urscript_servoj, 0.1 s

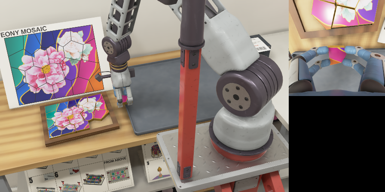R joints -33 43 117 -1 20 35, 630 261 48, 0 -1 -100, 100 -2 0, 36, tips 18 -26 131, 18 26 130, -18 22 131, -18 -25 131. Torso joints 516. Base. Camera -400 414 903, 76 -17 -63, -25 -97 -4
servoj([-0.5727, 0.7544, 2.0356, -0.0234, 0.3561, 0.6122])
rq_move(182)
set_thumb([0.018, -0.026, 0.131])
set_index([0.018, 0.026, 0.130])
set_middle([-0.018, 0.022, 0.131])
set_ring([-0.018, -0.025, 0.131])
set_torso([0.516])
set_base([0.000, 0.000, 0.0000])

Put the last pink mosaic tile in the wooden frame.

servoj([-0.6635, 0.7609, 2.0258, -0.0045, 0.3557, 0.6655])
rq_move(212)
set_thumb([0.018, -0.021, 0.129])
set_index([0.018, 0.016, 0.127])
set_middle([-0.018, 0.013, 0.127])
set_ring([-0.018, -0.015, 0.127])
